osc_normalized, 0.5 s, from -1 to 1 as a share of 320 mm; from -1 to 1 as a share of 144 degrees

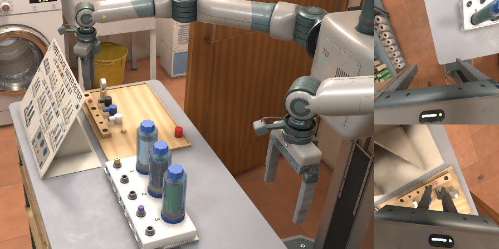R 728 -582 109, 0 1 -100, -54 -84 -1, 30. L 468 352 307, 0 0 -100, 0 -100 0, 128. Base. Camera 1021 1113 1110, -31 -76 -57, -94 34 6

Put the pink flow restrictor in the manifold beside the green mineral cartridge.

[0.000, 0.000, -0.083, 0.000, 0.000, 0.000, 0.54, 0.000, 0.000, 0.000, 0.000, 0.000, 0.000, -1.00, 0.000, 0.000, 0.000]
